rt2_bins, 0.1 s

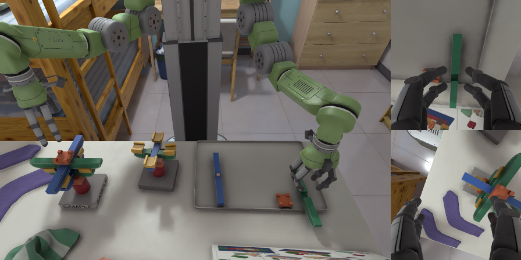R 448 -455 226, 0 0 -100, 92 39 0, 126, tips 18 -74 147, 18 74 147, -18 74 147, -18 -74 147. L 610 305 74, 7 -1 -100, 4 100 0, 34, tips 19 25 147, 18 -25 147, -18 -25 146, -18 25 146. Base. Camera 1000 -44 688, -73 3 -69, 6 100 -3

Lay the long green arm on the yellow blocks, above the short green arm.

0 128 128 128 128 128 128 0 128 128 128 128 128 128 128 128 128 128 128 128 132 127 128 128 127 127 186 128 128 128 128 128 128 128 128 128 128 128 128 128 128 128
